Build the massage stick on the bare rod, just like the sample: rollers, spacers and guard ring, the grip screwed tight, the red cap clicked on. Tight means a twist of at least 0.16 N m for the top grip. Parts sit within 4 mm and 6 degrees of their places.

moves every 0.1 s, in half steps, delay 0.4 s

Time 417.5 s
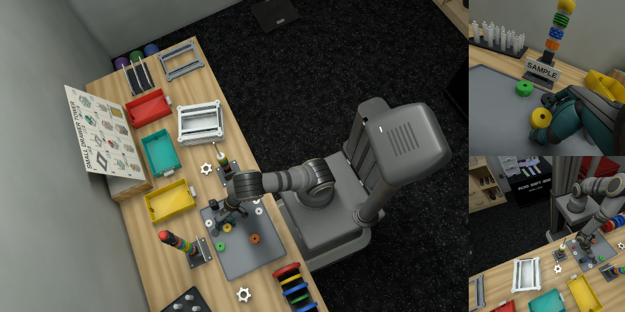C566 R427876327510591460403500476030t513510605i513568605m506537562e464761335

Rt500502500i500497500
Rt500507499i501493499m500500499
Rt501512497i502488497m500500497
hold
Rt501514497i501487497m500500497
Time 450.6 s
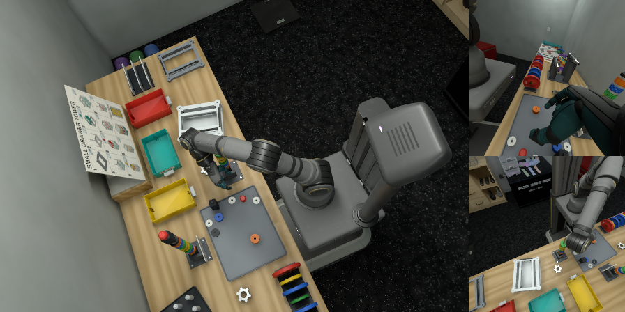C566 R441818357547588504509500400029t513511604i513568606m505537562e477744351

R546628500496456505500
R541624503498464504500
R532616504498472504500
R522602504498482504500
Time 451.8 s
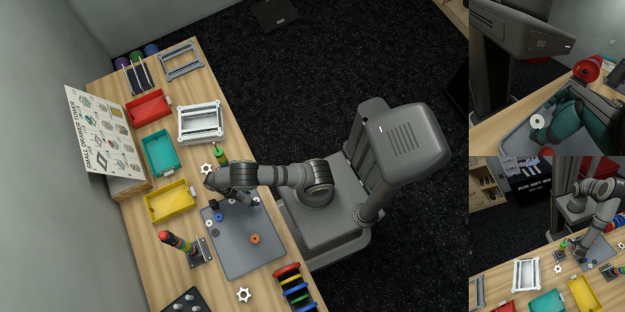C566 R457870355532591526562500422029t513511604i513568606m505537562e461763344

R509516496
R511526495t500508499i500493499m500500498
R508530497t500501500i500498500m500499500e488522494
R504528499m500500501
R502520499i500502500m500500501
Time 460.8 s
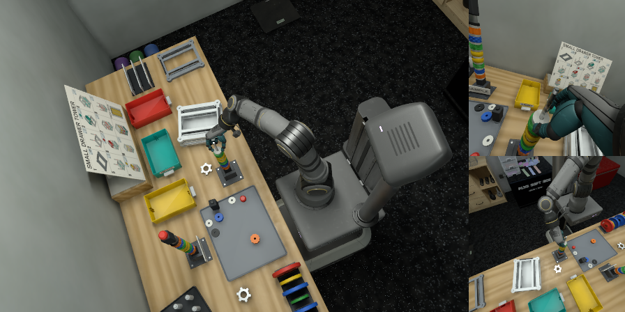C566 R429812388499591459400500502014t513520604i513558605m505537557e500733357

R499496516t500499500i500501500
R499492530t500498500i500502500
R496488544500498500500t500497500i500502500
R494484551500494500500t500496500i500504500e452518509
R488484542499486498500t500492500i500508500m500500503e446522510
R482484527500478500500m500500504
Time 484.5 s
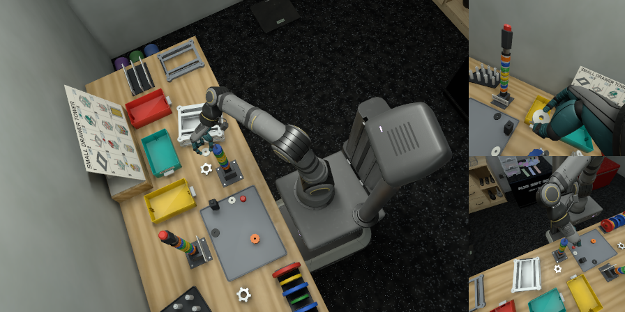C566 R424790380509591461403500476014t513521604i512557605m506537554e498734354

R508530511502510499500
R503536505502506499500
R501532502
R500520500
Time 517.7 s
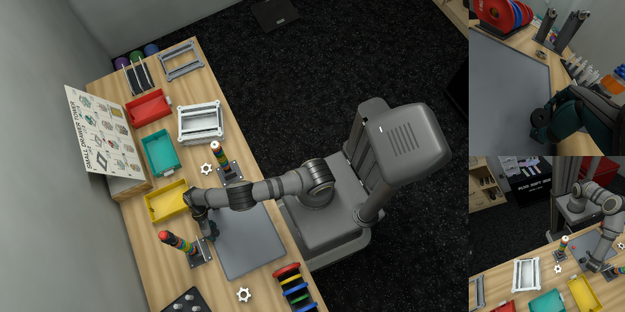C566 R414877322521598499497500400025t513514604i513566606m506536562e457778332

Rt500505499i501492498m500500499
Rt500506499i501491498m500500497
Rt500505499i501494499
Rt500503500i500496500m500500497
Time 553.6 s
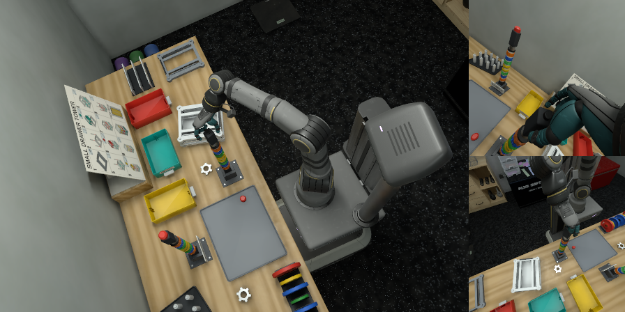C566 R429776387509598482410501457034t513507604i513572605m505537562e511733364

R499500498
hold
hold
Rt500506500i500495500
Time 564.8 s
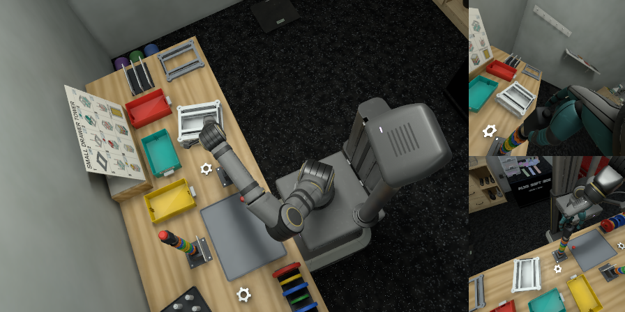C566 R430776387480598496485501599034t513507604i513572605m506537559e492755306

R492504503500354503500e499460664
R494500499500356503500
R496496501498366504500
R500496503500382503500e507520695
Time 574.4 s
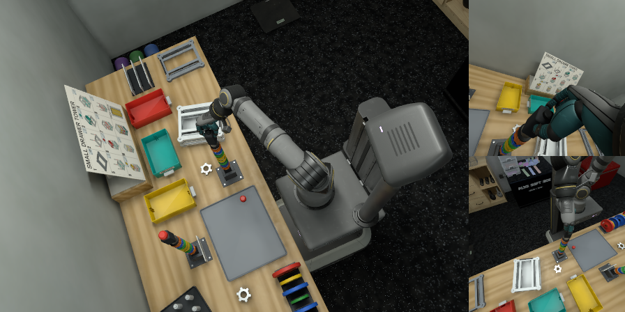C566 R429777387497598480402501518014t512520604i514557605m506536554e506735330

R499500496502646499500
R498500497502646499500e386596526
R498500497502636499500
R499502498500620497500e423526561
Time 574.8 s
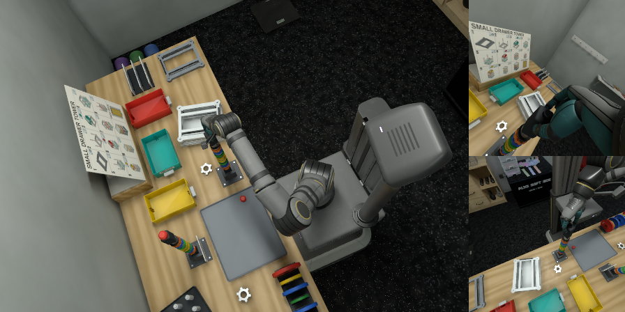C566 R430777387482598491458501591015t512519604i514557605m506537553e493755306

R499500498499590498500e454494554
R500500497499562498500e479478539
R499498498499534498500
hold
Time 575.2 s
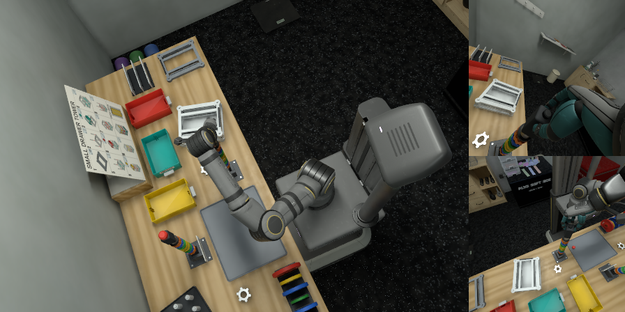C566 R429777387481598508540500592015t513519604i514557605m506537553e474772307

hold
hold
R500500500t504516496i501485496
hold
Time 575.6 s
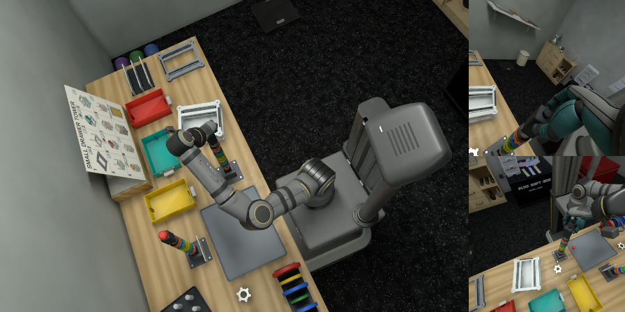C566 R430777387487598515574500567015t513519604i514556605m506537553e468771315

Rt501508498i500493498
R500500500500498500500t499500500i501500500
R500500500500494500500t498499500i501501500
R500500500500490500500t499498500i501501500
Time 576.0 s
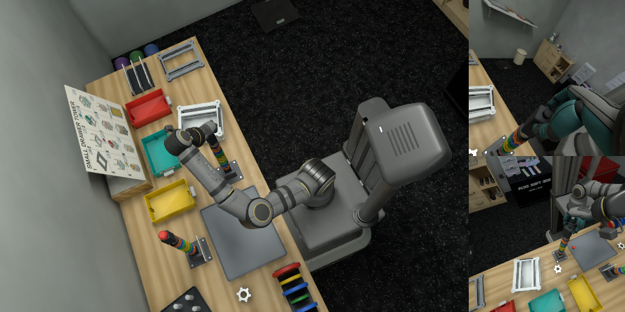C566 R430777387487598515576500565015t514519604i514556605m506537553e468770315

R498498501500484500500t499498500i500502500
R500498500500474500500t499497500i500502500
R500498503500448500500t499492500i500509500m500499503
R501496502500412500500t500491500i500511500m500500505
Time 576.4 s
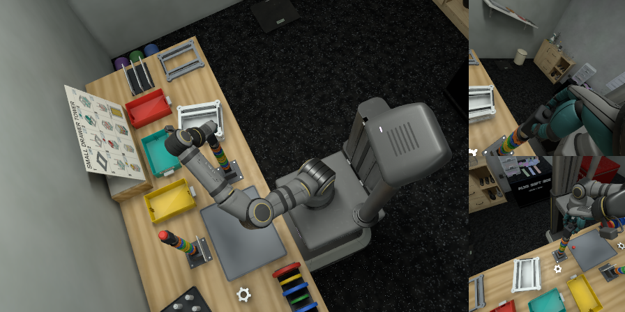C566 R430777387487598515575500566017t514518604i513558605m506537553e468770315

R502496503500382500500t500493500m500500505
R502496503500366500500t500496500i499505500m500500505e618424467
R502496506501358502500m500500504
R497498507501356502500m500500503
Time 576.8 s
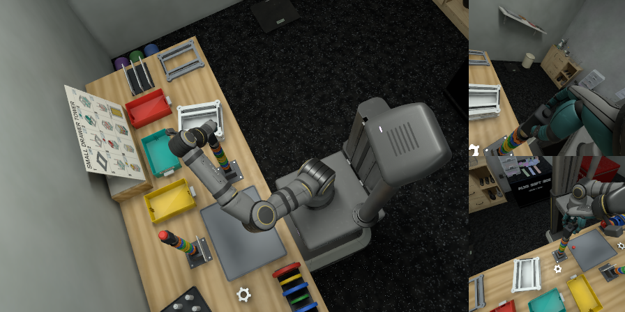C566 R430777387485598513564500577023t513514605i514562605m506537554e472769312

R497500507501354502500m500500502
R496502505500354500500
R495506506500356500500e565410635
R493508505500356500500e518436638
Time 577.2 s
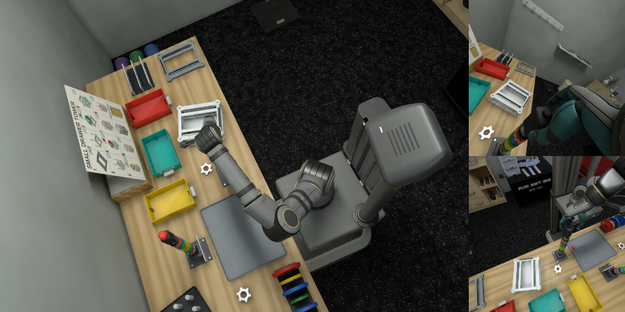C566 R430776387481598498496501600034t513507605i513571606m506537560e490757305

R492504506501354502500e497454650
R494500502500352503500
R496496501498360504500
R498496501498372504500
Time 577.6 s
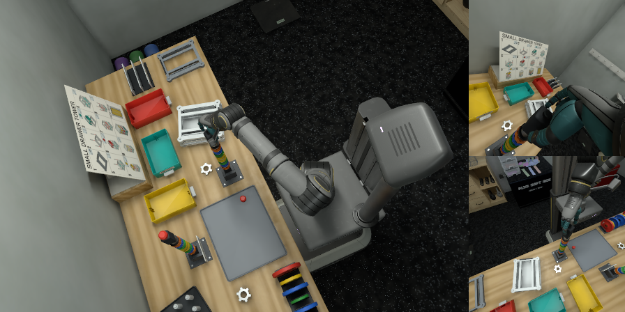C566 R430776387489598484422501563034t513507605i513571606m506537562e509738322

R497498502500396503500e496528666
R498500504500426503500
R497502502500456500500
hold
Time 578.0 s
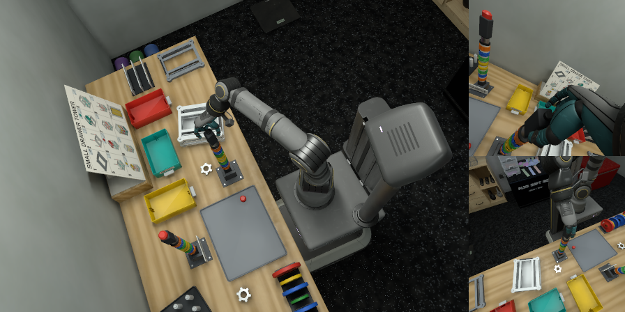C566 R429777387505598481401501483034t513507605i513571606m506537562e510731350

R499500498499492498500
R499500498
hold
hold
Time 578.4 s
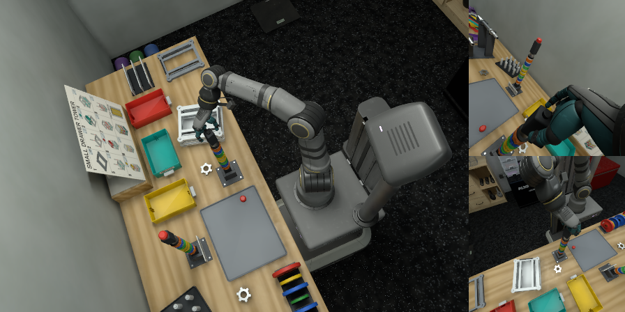C566 R429777388512598485422500438034t513507605i513571606m506537562e509736373

Rt500503500i500498500
Rt500508500i500492500
Rt500512500i500489500
Rt500511500i500488500
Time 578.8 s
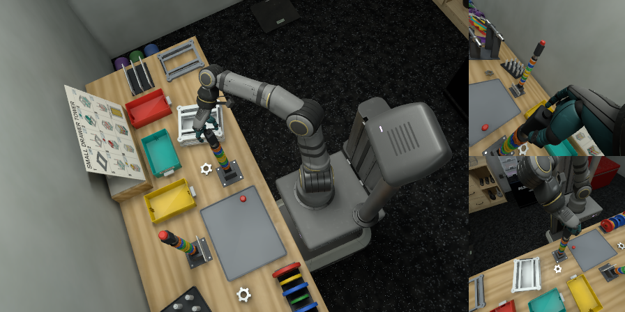C566 R429777388513598485424500435034t513507605i513571606m506537562e508736375

Rt500510500i500494500
Rt500503500i500494500
Ri501496499
Rt500506498i501489497m500500499
Rt501514496i502485495m500500497
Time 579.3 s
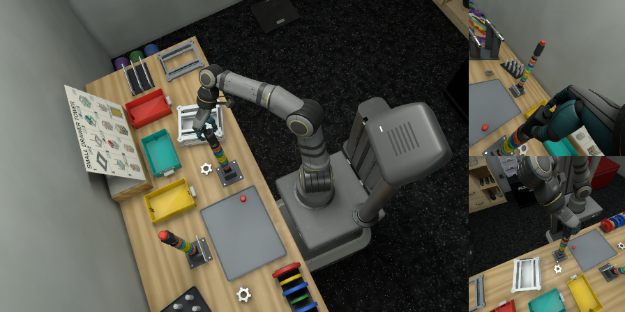C566 R429777388513598485424500435022t513515605i513563606m506537562e508736375

Rt501516495i502485495
R499500498500502500500t501517496i502484496m500500497
R500498500500520500500m500500497
R500498500500544500500
R502498499500578500500t502516496i503484495m500500497
R502500499502608499500e500474317
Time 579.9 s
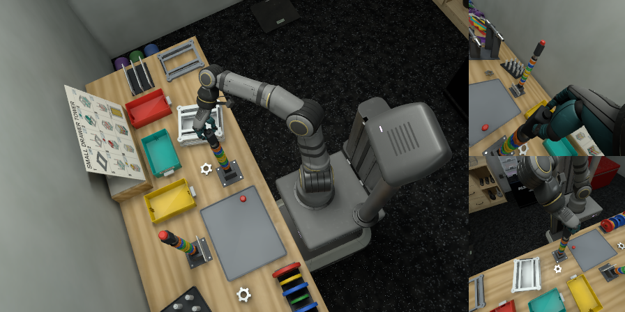C566 R429777388513598485424500435015t513519604i513556605m506537560e508736375

R503502500502630499500
R501500502503642500500m500500498e468526279
R504500502501646502500
R503500500501646502500
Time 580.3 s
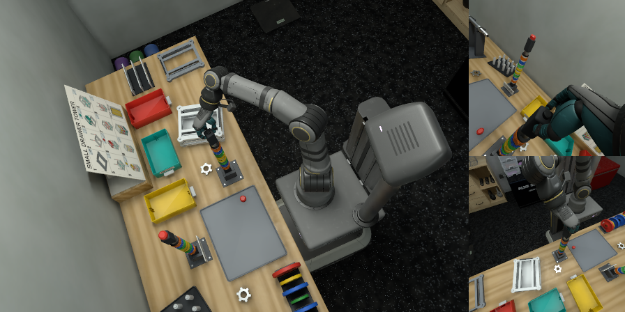C566 R429777387509598482412500452014t512519604i512557605m506537556e511733366

R504500499501646502500t504517496m500501499
R500500497501646502500
R500500497502646499500
R499500496502646499500
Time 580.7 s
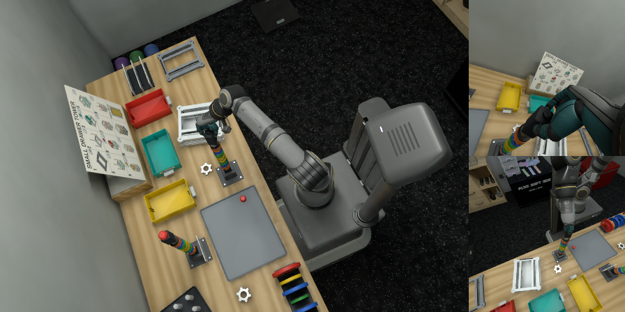C566 R429777387495598481404501529014t511519604i513556605m506537554e506735330

R499500496502646499500
R498500497502646499500e385598524
R498502497502636499500
R498502497500620497500
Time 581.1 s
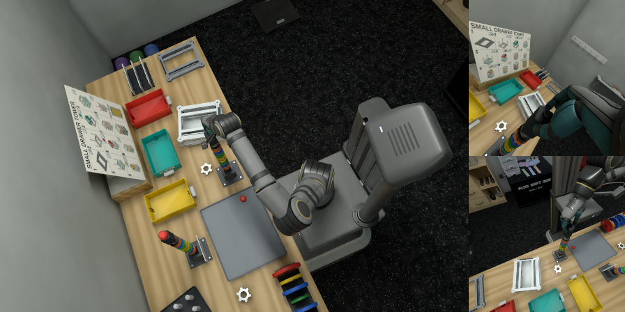C566 R430777387483598489449500586015t512519604i513556605m506538553e493754306

R499500498499590498500e450504554
R499500498499562498500e474484540
R499500498500534500500t504517495i501485495
R499500498500516500500
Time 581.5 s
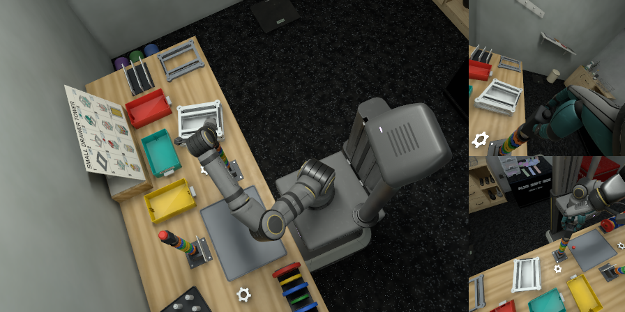C566 R430777387481598506530500595015t512519604i513556605m506538553e474772307

hold
hold
Rt501516496
hold
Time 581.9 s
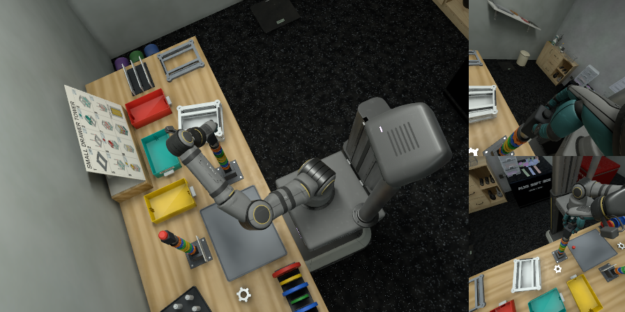C566 R430777388487598515574500567015t513519604i513556605m506538553e468772315

Rt500508498i501492498
R499498498499496498500t501500500i500500501
R499498498499494498500t500499500i500501500
R499498498499490498500t500499500i500501500
R499498498500484500500t500498500i500501499
R500498500500472500500t500497500i500502500
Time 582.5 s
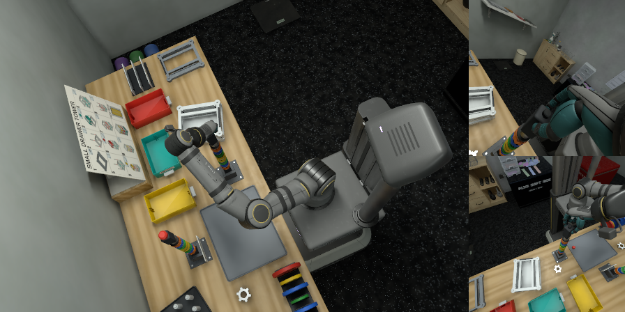C566 R430777388487598516576500565015t514520604i512557605m506538553e467772315

R500498500500446500500t499492500i500510500m500499503
R501496502498412501500t499490500i501514500m500500505
R502496503498382501500i501510500
R502496503500366500500t499496500m499500505
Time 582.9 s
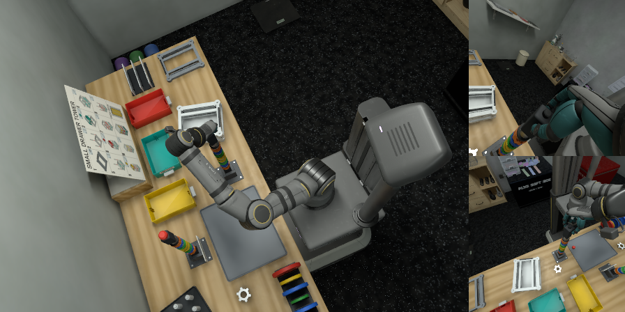C566 R430777387487598515573500569018t514517604i512559605m506538553e468771314

R501496504503358500500m499499504e624404496
R499498506503356500500m500499504
R497500507501354502500
R497502507500354500500
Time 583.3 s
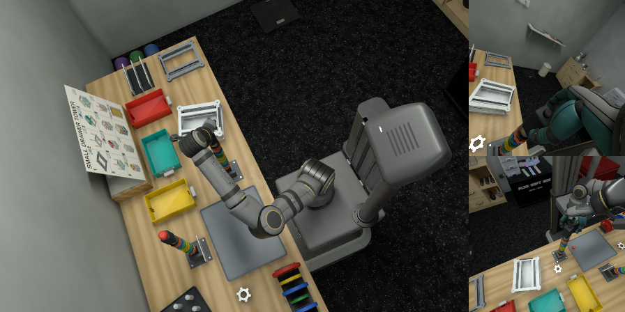C566 R429777387482598508545501589031t513510604i512570605m506537557e479766307

R495504506500356500500e573402639
R493506505500356500500e528430646
R492504503500354500500e502450654
R494502502500352503500
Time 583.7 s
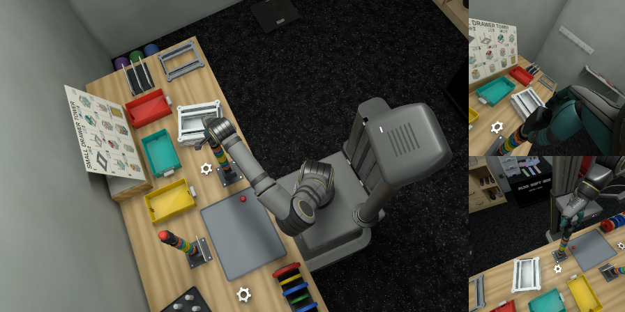C566 R430776387482598493465500594034t513507604i513572605m505536562e500748310

R496498501498360504500
R498496501498372504500
R497496502500398503500
R497500502500426503500
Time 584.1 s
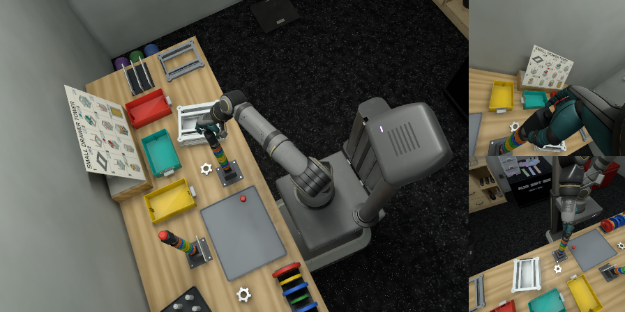C566 R429777387495598481407502536034t513507604i513572605m506536562e508734334

R497502502500456500500
R498502501500478500500
hold
hold
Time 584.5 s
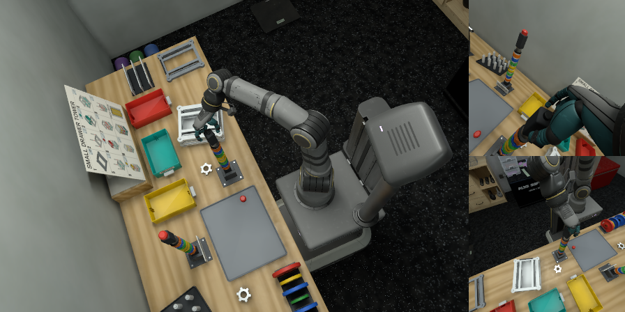C566 R429777387510598483413500451034t513507604i513572605m506536562e511733367

R499500498
hold
Rt500503500i500498500
Rt500508500i500492500
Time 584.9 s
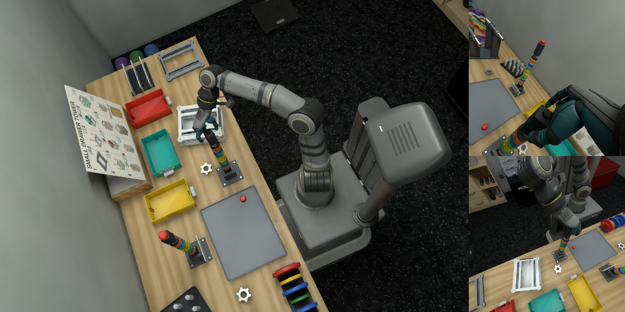C566 R429777388513598485424500435034t513507604i513572605m506536562e509737376

Rt500512500i500488500
Rt500511500i500488500
Rt500510500i500488500
Rt500509500i500494500
Rt500503499i500495499
Rt501514496i502484495m500500498
